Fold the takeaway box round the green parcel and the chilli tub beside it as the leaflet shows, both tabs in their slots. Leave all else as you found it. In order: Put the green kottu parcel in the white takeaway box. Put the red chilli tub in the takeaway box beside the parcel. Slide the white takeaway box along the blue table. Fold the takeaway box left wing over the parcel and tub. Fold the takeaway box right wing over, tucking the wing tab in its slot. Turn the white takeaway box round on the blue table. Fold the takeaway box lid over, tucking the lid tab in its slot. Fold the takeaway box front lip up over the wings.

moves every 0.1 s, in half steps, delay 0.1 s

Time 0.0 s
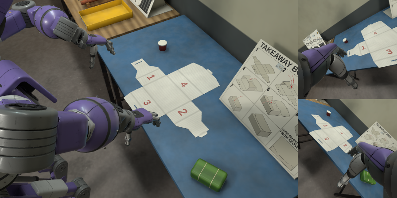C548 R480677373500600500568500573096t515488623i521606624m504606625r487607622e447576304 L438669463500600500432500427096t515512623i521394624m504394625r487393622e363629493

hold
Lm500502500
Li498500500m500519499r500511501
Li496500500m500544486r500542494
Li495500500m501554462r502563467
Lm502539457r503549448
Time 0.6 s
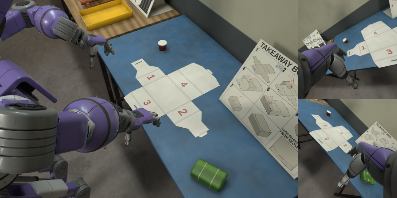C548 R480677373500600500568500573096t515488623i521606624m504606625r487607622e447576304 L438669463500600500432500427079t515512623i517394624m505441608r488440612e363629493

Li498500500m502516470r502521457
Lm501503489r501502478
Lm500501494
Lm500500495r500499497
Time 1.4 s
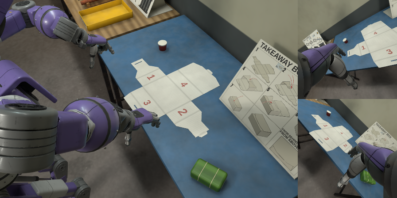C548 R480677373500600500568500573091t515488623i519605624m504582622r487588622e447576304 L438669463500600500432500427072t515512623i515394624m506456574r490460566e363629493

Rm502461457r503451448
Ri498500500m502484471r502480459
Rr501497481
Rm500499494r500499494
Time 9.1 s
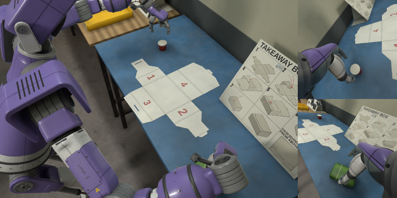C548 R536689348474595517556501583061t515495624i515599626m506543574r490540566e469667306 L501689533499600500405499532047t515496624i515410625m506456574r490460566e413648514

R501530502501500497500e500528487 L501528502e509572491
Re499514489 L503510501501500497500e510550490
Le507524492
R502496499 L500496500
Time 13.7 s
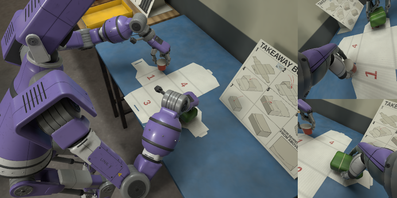C548 R518700422482595525581500559038t515516624i515591626m506545563r490543555e475692341 L501699481500600500405500533024t515481624i516427626m506455563r490458556e410675505

R471496611502512499500 L496500425
R479498584500510500500 L497500443
R485498560500506500500 L498498458t502486498r500499499
R493498529 L499498480
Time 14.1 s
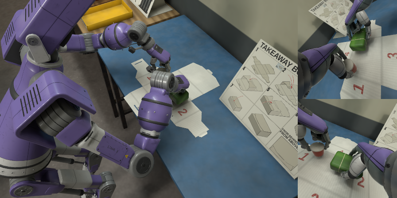C548 R512700443483595526585500552038t515516624i514591626m506545563r490543555e475694358 L500699467500600500405500533024t515481624i516427626m506455563r490457556e413678501

hold
R500500500 L499500498
hold
hold
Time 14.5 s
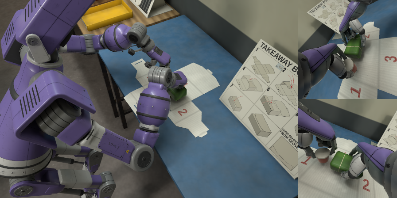C548 R511700445484595527586500552038t515516624i515591626m506545563r490543555e475694360 L500699466500600500405500533024t516481625i516427626m506455563r490457555e414678501

hold
R500506500 L500508500
R499514498 L500516500
R499524498 L500526500
R500528500 L499528498
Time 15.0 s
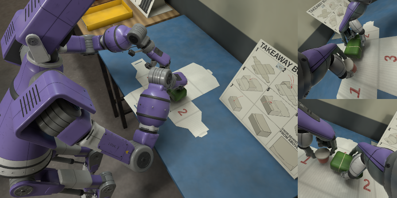C548 R511702445484595527586500552038t515516624i515591626m506545563r490543555e474695358 L500701466500600500406500533024t516481625i516427626m506455563r490457555e413679500

R500522500 L499524498
R500514500t501509499i501491500 L500514500t501490498i501511498
R500508500t500503500i500497500 Lt500497499i500504499
Rt500499500i500501500 Lt500501500i500499500
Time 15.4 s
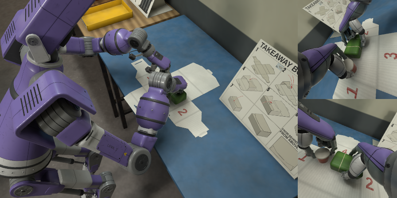C548 R512706445484595527586500552038t515515624i515591626m506545563r490543555e473696358 L500705465500600500406500533025t516481624i516427625m506455563r490457555e412680500

Rt500499500i500501501 Lt500501500i500499500
Rt500498500i500501501 L500502500t500502500i500498500
Rt500498500i500501501 Lt500502500i500498500
Rt500494500i500503500m500499502r500499502 Lt500505500i500495500m500500502r500501502
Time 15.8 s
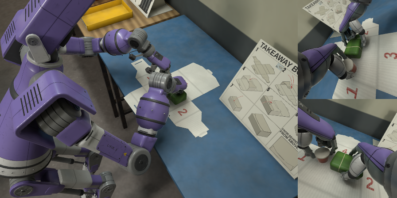C548 R512707445484595527586500552043t515512624i514596626m506545563r490543555e473696358 L500706465500600500406500533028t516483624i515424625m506455563r490457555e412680500

Rt500487500i501504499m500499505r500499505 Lt500509500i500491500m500501506r500501505
Rt500486500i501505499m500500506r500499505 Lt500507500r500501505
Rt500493500m500500506r500499505 Lm500500506r500501505
Ri500501500m500500505r500499505 Li500497500m500500506r500501505
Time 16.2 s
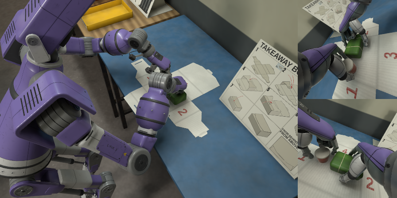C548 R511707445484595527586500552059t515499624i515601625m506545568r490542560e472696357 L500706465500600500405500533039t515491624i515417625m506456568r490458560e412680500

Ri500498500m500499505r500499504 Lr500501504
Ri500497500r500499503 Lr500501503
Ri500497500 Li500498500m500500501
Ri500497500r500499502
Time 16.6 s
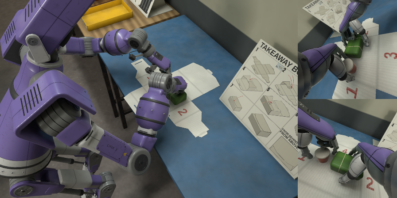C548 R511706445484595527586500552057t515499624i515598625m506544574r490540565e472696357 L500706465500600500405500533041t516492624i515415626m506456574r490460566e412680500

Ri500496500
R500498500r500500501 L500498500
R500492500 L500492500
R500482500 L500482500
R502466499r500500499 L500466500500498500500
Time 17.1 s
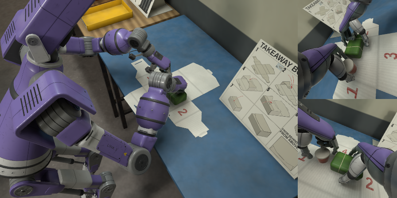C548 R511705445484595527586500552055t515499624i515594625m506544574r490540567e473696358 L500704465500600500406500533042t516492624i515414626m506456574r490460566e412680500

R505456497499500498500t500502500i500497500 L503456505t499497500i500502500
R521456493498492492500t500508500i500491500 L513460520500490496500t499498500i500501500
R543468486497484486500t500512500i500489500 L522476541500480491500t500493500i500506500m500500499r500500499
R572482478495476478500t500504500i500496500 L535496565499466485500t500499500i500503500m500500501r500500501e484500508
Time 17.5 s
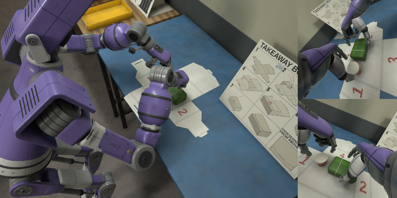C548 R516696443488596525582496556043t515507625i515586625m506544574r490540566e478691358 L502696470503600500403503525037t515489624i515416626m506456574r490460566e414677501

R591500472493468470500i500499500 L545518580498456479500t500496500i500505500m500500499r500500499
R598518475493464465500t500503500i500498500 L544538579498456479500t500502500i500499500m500500501r500500501
R589534484494464467500t500505500i500494500 L536550563499462480500i500499500
R568546496495472473500t500501500i500498500 L523548540500474487500t500502500
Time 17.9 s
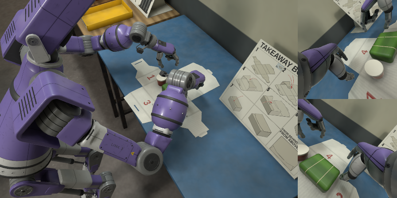C548 R536699439505598519563483575038t515510625i515582625m506544574r490540566e485686352 L512702485517599501402517496036t515488624i515418626m506456574r490460566e410681500

R543550504497482481500t500501500i500499500 L510538519501486493500
R519540506497490490500i500502500 L504522507
R505524502 L501510502
R500510500
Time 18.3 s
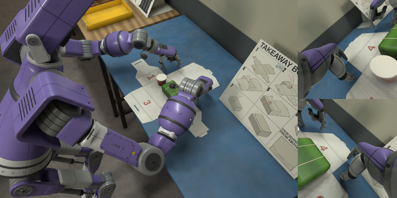C548 R542707439511598517554479581037t515511625i515582625m506544574r490540566e485685352 L513708488520598502403520490036t515489624i515418626m506456575r490460566e408684498

hold
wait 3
R500502500 L500502500
R498506501 L499506498
R496508497 L496508497
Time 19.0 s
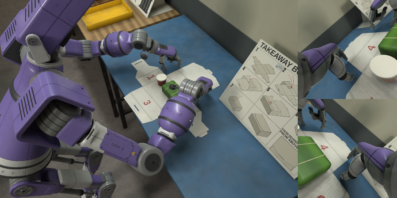C548 R542708439511598517555479581037t515511625i515582625m506544574r490540566e484686351 L513708488520598502403520490036t515489624i515418626m506456575r490460566e408684498

R493508495 L493508495
R486506491 L485508492
R476506488 L475508486
R466508484 L467508481t501503500
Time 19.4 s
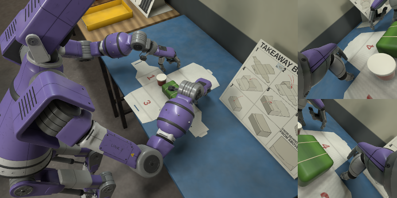C548 R540709438512598517555479581035t515513624i515582625m506544574r490540566e483687349 L511709487520598502403521490033t514485624i515418626m506456575r490460566e405685498

R460508480 L460508480
R454510477t502495500 L456510478t502507501
R452512478501502502500t502493500 L456512476t502508501
R454512477t503491500 L454514477t502509501
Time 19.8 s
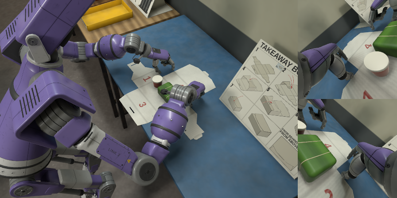C548 R532709434512598517555479581031t513517624i515582625m506544574r490540566e478690342 L503709482521598502403521490031t514483624i515418626m506456575r490460566e398687498

R452512478t503490501 L453514475t502512501
R451514476t503488501 L453514475t503514501
R451514476t504487501 L453516475t503515500
R451514476t504485501 L453516475498502501500t503516500
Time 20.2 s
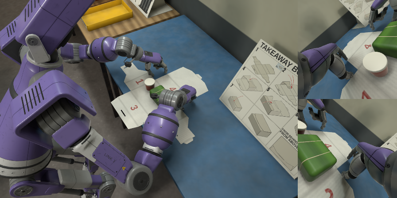C548 R522709429512598518555478581030t514518624i515582625m506544574r490540566e473692336 L494709478521598503403521490029t514482624i515418626m506456575r490460566e391688498

R451516476t504484501 L451516476t503518500
R451516476498502501500t504484500 L450516474t503519500
R452516478t504483500 L455516474501500502500t503519500
R457516480t504482500 L462516480t503520500
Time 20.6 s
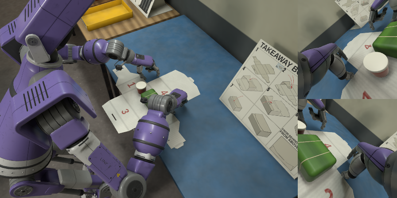C548 R513709424512598517556479580031t514517624i515582625m506544574r490540566e468693330 L484709473521598502403521491032t515484624i515418626m506456575r490460566e383688498

R469514485t504481500 L472516486t503520500
R482514492t505481500 L482516492t503520499
Rt504481500 L488516495t503520499
hold
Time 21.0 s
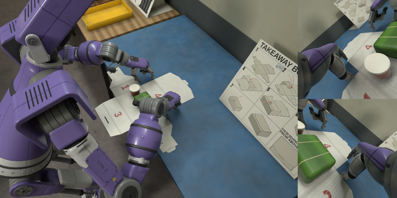C548 R508709422512598517556479580035t515513624i515582625m506544574r490540566e466693327 L480709470521598502403521491036t516488624i515418626m506456575r490460566e381688498

Rt504482499
hold
R496516497t503483499 L497516499
R500514500 L500516500
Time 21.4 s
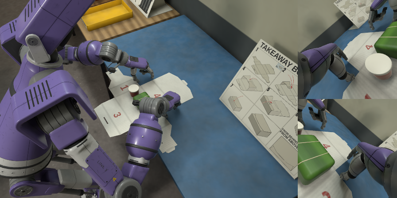C548 R508709422512598517556479580037t516511624i515582625m506544574r490540566e466693328 L480709470520598502403521491036t516489624i515418626m506456575r490460566e381688498

R505506502 L505508504t501516499
R510492502t502484498 L507492510t501514499
R518470488t498499500i499495500 L509472525t499502500i500505500
R529446464t497511500i500489500 L506450549t498488501i500510500
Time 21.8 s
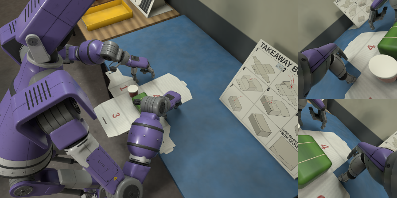C548 R509708422511598517556480580050t518498624i515582625m506544574r490540566e468692328 L481708472520598502402520491049t517501624i515418626m506456575r490460566e382687500

R535438443t497513501i500488500 L496444573i500512500
R537444428t499511500i500488500 L478448591t499489500i500513500
R531458434t500510500i500495500 L471456586t500492500i500506500
R519472456t500509500i500495500 L471468565t500491500i500505500
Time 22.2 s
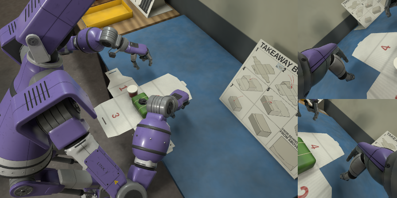C548 R517695409512598517556479580028t515513625i515568626m506544574r490540566e472682317 L478696488520598502403520491026t515486625i515432626m506456575r490460566e375674509

R509490479t500510500 L480482535t500490500
R505498493t500511500 L492492515t500488500
Rt500503499i500495499 Lt500496499i500505499m500500499r500500499
Rt500501500i500499500 Lt500498500i500501500
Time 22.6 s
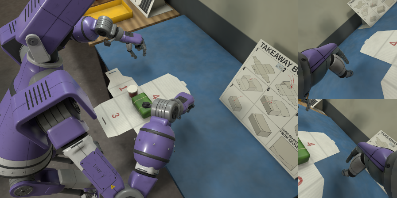C548 R519693405512598517556479580014t515526625i515565626m506544574r490540566e472680314 L475693495520598502403521491013t515474625i515435626m506456575r490460566e372669512

Rt500501500i500499500 Lt500497500
Rt500507499i500495499m500500499r500500499 Lt500497500i500498500
Rt500502500i500501500m500500501r500501500 Lm500500501r500500501
Rt500502500m500500501 L498502501
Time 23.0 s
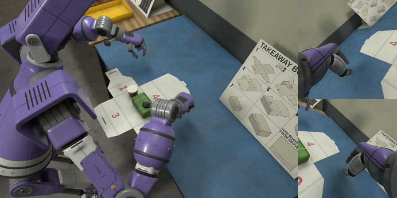C548 R519693405512598517556479580008t515529624i516560625m506544574r490540566e472680314 L475693495520598502403520491010t515471625i515436626m506456574r490460566e372670511

Rr500500501
hold
hold
B497500500
B488501500
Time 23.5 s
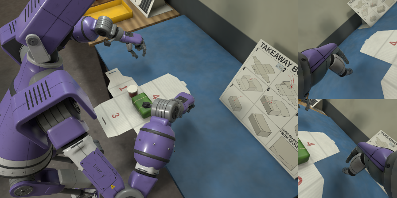C548 R519693405512598517556479580010t515529624i516564625m506544575r490540566e471680314 L475693495520598502403520491009t515471624i515436625m506456575r490460566e371669511

B474501500
R495496498 B460501499
B449502499
B442503499
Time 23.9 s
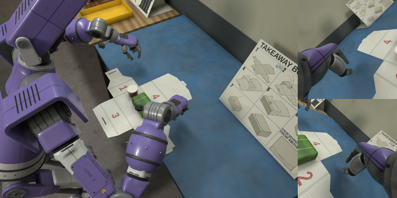C548 R508693400512598517556479580010t515529624i516564625m506544575r490540566e457680308 L464693490520598502402520491009t515471624i515436625m506456575r490460566e357669505

B440503499
B440502499
L499500498 B445502499
B453502499
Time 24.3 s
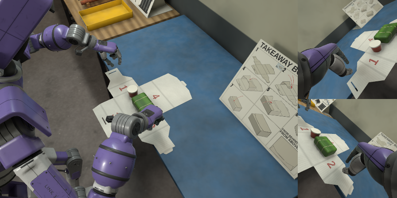C548 R484693389512598517556479580010t515529624i516564625m506544575r490540566e434680297 L440693479520598502403521491009t515471624i515436625m506456575r490460566e334669495

B465502499
B479501500
hold
hold
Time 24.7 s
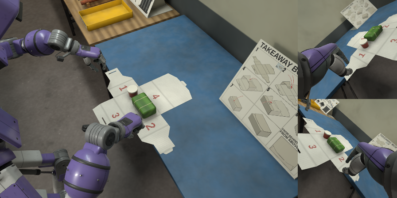C548 R471693383512598517556479580010t515529624i516564625m506544575r490540566e424680293 L428693473521598502403521491009t515471624i515436625m506456575r490460566e325670491

hold
hold
hold
hold
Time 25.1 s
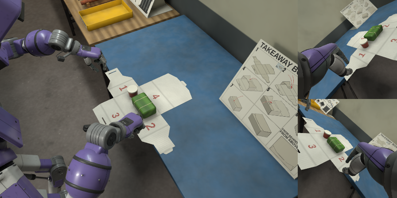C548 R472693384512598517556479580010t515529624i516564625m506544575r490540566e425680293 L429693474520598502403520491009t515471624i515436625m506456575r490460566e325669491

hold
hold
Le502516492
Le507540476
Le512556464
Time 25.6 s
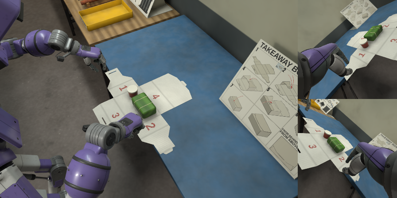C548 R472693384512598517556479580010t515529624i516564625m506544575r490540566e424680293 L429693474520598502403520491009t515471624i515436625m506456575r490460566e326673489

Le515558460
Le519556458
Le517540468
hold
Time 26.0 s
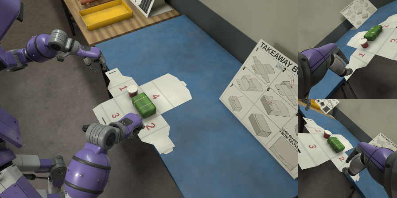C548 R472693384512598517556479580010t515529624i516564625m506544575r490540566e424680293 L429693474521598502403521491009t515471624i515436625m506456575r490460566e329684481

hold
hold
R500506500502492495500 L498504501504508495500
R498512501504480486500 L498512501508520489500
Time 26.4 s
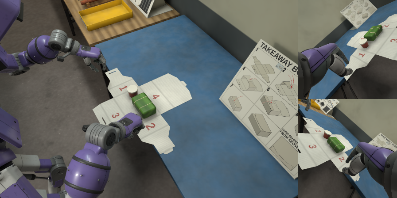C548 R472693384512598517556479580010t515529624i516564625m506544575r490540566e424680293 L429693474521598502403521492009t515471624i515436625m506456575r490460566e328684480

R494522501508462477500 L495524503516540483500
R493530499511446469500 L494530506521554475500
R495534498512442467500 L494532506523556472500
R497532499512446467500 L495530507522554473500
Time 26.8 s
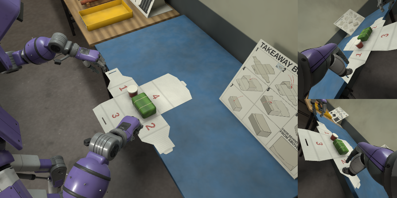C548 R471698384523593529524466591009t515529624i516564625m506544575r490540566e420675285 L428698475536593505409533525010t515471624i515436625m506456575r490460567e317679482

R497534499513448466500 L494532510521554471500
R499534498516452466500 L493534513520550469500e488508490
R497536499522458468500 L494536510518542466500e501552459
R496534500533472473500 L494536506507528458500
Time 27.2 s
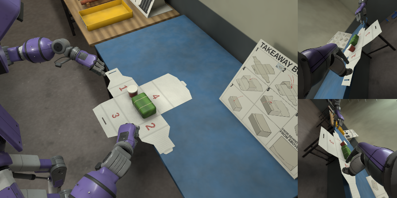C548 R471705385530582548481456588009t515529624i516564625m506544575r490540566e416678285 L428705477557582502434544561010t515471624i515436625m506456575r490460567e314680480

R496536500545488478500 L495534507497514452500
R496536500550500483500 L492536506489502449500
R497532499546506489500 L494532506484494452500
R498524501535506493500 L497524504486494465500
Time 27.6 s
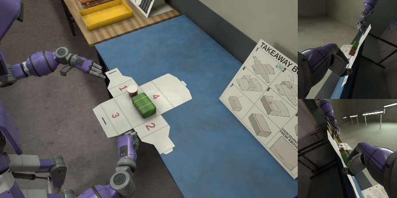C548 R471711385537557574467434567009t515529624i516564625m506544575r490540566e401696297 L427711478582557494459566563010t515471624i515436625m506456575r490460567e317697460

R498516501522504495500 L501516502493496479500
R500508500510502497500 L501508502497498490500
R500502500 L500502500
hold
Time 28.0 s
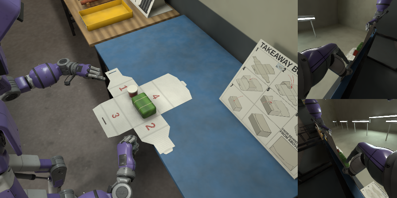C548 R471714386540545580467426558009t515529624i516564625m506544575r490540566e397700302 L427713478589544493467575558010t515471624i515436625m506456575r490460567e320701455

hold
hold
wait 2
L503500501
hold
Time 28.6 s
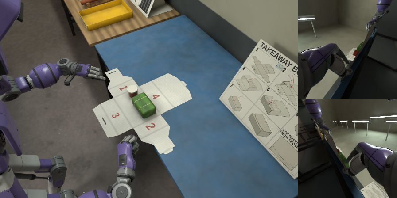C548 R470713386540545580467426558009t515529624i516564625m506544575r490540566e397699302 L427713478589545493467574558009t515471624i515436625m506456575r490460567e320701455

hold
R501500502
R506500506 L507498501
R511500512 L515498503
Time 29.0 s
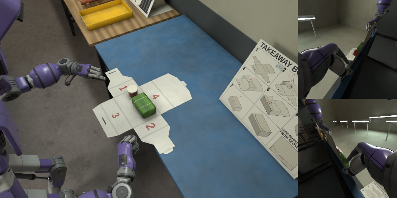C548 R471713386540545580467426558009t515529624i516564625m506544575r490540566e398700302 L428713478589545494467574558010t515471624i515436625m506456575r490460567e320701455

R520500521 L529498507
R526500527 L536494508
R524500524 L532484505
R516498517 L522474502t500497500i500503500
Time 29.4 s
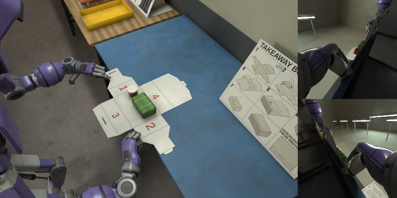C548 R476713391540545580467426558009t515529624i516564625m506544575r490540566e403700307 L435712480589545493467575558010t515471624i515436625m506456575r490460567e326701458

R506492506 L509466500t499495500i500505500
R501488502 L504462498496498497500i500505500e491492509
R504480498e507492487 L502462495493498495500t500495500i501505500
R507474496e510490485 L501464493492498493500t500495500i501505500
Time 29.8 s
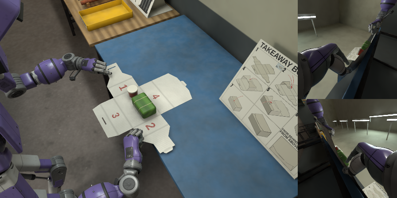C548 R477711392540545580467426558009t515529624i516564625m506544575r490540566e404700306 L436704479590543493468576556002t515466625i516442626m506456575r490460567e325700460

R518472491 L501466493491498491500t500495500i500505500
R530476484 L503468494491498491500t500494500i500505500
R540480477503500501500t499500500 L504474495492498493500t500494500i501505500
R546480471505502502500 L503480496493498495500t500497499i500503499m500500499r500500499
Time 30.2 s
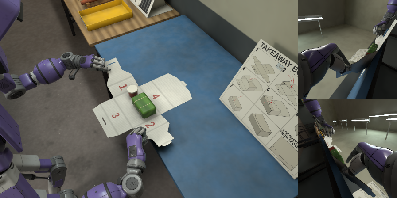C548 R482706389540544580467425558010t516529624i516564625m506544575r490540566e409697305 L437697478592538492471581551000t515462625i516447626m506456575r490460567e325701458

R547478468507504501500 L501488497t500492497i501507497m500500498r500500498
R546472467510504502500 Lt501486494i502511495m500500497r500500497
R542470469513504502500 L498498501499500498500t501482492i502511494m500500497r500500497
R539470470514506504500t499501500 Lt501484494i501508496m500500497r500500497
